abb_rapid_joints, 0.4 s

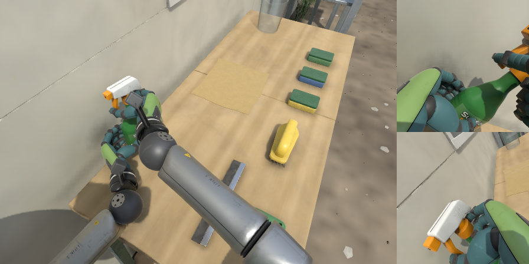R joints 66 -6 -83 69 8 -29 138, 591 328 167, 4 94 -33, 100 -5 -1, 34, tips 12 12 124, 15 80 126, 6 43 69, -10 40 62, -21 40 56. L joints 2 8 -12 103 -68 -60 159, 582 321 64, 99 12 -10, 12 -99 0, 44, tips 15 -18 124, 21 -76 125, 4 -77 125, -12 -76 122, -28 -73 109. Camera 262 -35 600, 59 27 -76, 46 -89 4
T_ROB_R: MoveAbsJ [66.3,-6.3,-82.6,68.9,8.5,-29.3,138.0], vmax, fine, tool0;
T_ROB_R: g_MoveTo 34.3;
T_ROB_R: Set_thumb [12.2,12.1,124.2];
T_ROB_R: Set_index [14.8,79.7,125.5];
T_ROB_R: Set_middle [6.1,43.1,68.8];
T_ROB_R: Set_ring [-9.8,40.3,61.5];
T_ROB_R: Set_little [-21.2,39.8,55.6];
T_ROB_L: MoveAbsJ [2.3,7.8,-12.1,102.6,-68.2,-60.2,158.5], vmax, fine, tool0;
T_ROB_L: g_MoveTo 43.8;
T_ROB_L: Set_thumb [14.7,-17.6,124.2];
T_ROB_L: Set_index [20.8,-76.2,125.4];
T_ROB_L: Set_middle [3.7,-76.6,125.2];
T_ROB_L: Set_ring [-11.9,-76.1,121.6];
T_ROB_L: Set_little [-27.6,-73.3,109.2];

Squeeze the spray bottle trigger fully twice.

T_ROB_R: MoveAbsJ [66.1,-6.3,-82.6,69.4,8.1,-29.8,137.9], vmax, fine, tool0;
T_ROB_R: g_MoveTo 51.6;
T_ROB_R: Set_thumb [15.5,0.4,123.8];
T_ROB_R: Set_index [15.9,94.8,125.0];
T_ROB_R: Set_middle [6.1,43.1,73.4];
T_ROB_R: Set_ring [-9.7,40.3,63.9];
T_ROB_R: Set_little [-21.2,39.8,57.6];
T_ROB_L: MoveAbsJ [2.3,7.8,-12.1,102.7,-68.3,-60.3,158.5], vmax, fine, tool0;
T_ROB_L: g_MoveTo 29.1;
T_ROB_L: Set_thumb [13.7,-43.0,118.1];
T_ROB_L: Set_index [20.1,-62.3,122.2];
T_ROB_L: Set_middle [4.3,-69.3,123.1];
T_ROB_L: Set_ring [-12.4,-73.4,120.8];
T_ROB_L: Set_little [-27.6,-73.2,109.2];
